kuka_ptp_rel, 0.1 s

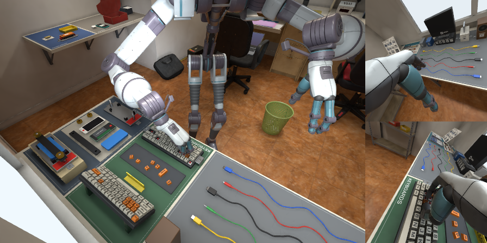R joints 41 50 -31 106 66 -62 -8, 643 -242 31, -7 9 -99, 76 65 0, 8, tips 25 38 133, 27 77 136, 9 55 81. L joints 85 45 -57 113 48 -90 55, 731 162 290, 0 0 -100, -100 0 0, 119, tips 21 14 152, 30 -130 154, 6 -130 154. Torso joints 509. Base. Camera 1177 -274 722, -71 5 -70, 8 100 -1

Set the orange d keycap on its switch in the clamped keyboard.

R: PTP_REL {A1 0.55, A2 0.13, A3 -0.26, A4 0.17, A5 -0.07, A6 -1.21, A7 0.58}
R: GRIP(8.1)
